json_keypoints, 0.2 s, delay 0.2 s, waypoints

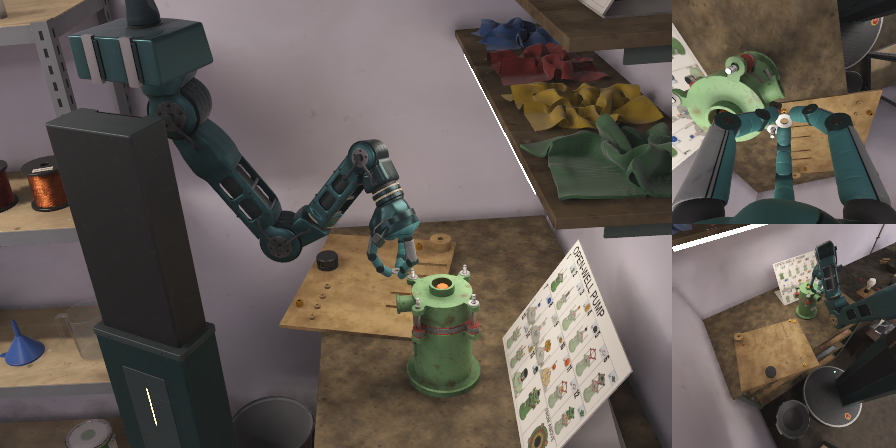R 182 -407 265, 1 1 -100, 42 91 1, 16, tips 0 -16 152, 14 8 152, -14 8 152. Base. Camera -928 -946 1041, 75 46 -47, 48 -87 -8
{"arm": {"points": [181.3, -407.6, 384.7, 174.7, -423.1, 264.5, 190.0, -390.2, 264.9], "thumb": [0.0, -16.2, 151.6], "index": [14.4, 8.3, 151.7], "middle": [-14.3, 8.3, 152.0]}, "base": [0.0, 0.0, 0.000]}

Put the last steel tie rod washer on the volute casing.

{"arm": {"points": [138.5, -470.4, 396.8, 133.2, -479.8, 276.8, 143.5, -460.7, 276.8], "thumb": [0.0, -9.5, 148.8], "index": [4.8, 3.1, 146.9], "middle": [-4.3, 2.8, 146.9]}, "base": [-0.2, 0.0, 0.001]}
